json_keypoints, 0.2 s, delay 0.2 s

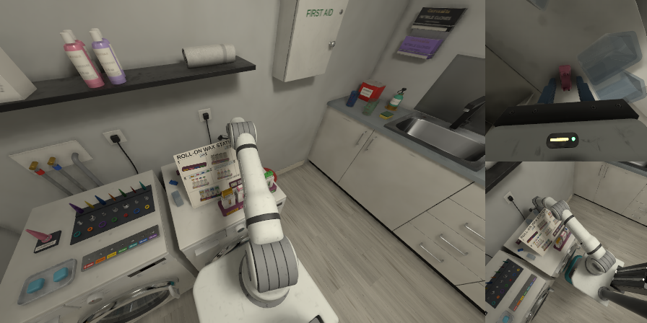R 741 -210 20, 0 -1 -100, 82 -57 1, 40. Base. Camera -4 113 787, 62 -32 -71, -46 -89 0
{"arm": {"points": [740.8, -209.0, 139.6, 716.2, -193.1, 19.4, 765.9, -227.3, 19.8]}, "base": [0.0, 0.0, 0.000]}

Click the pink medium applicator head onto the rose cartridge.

{"arm": {"points": [739.8, -208.6, 133.3, 731.9, -204.1, 13.2, 748.7, -215.7, 13.4]}}
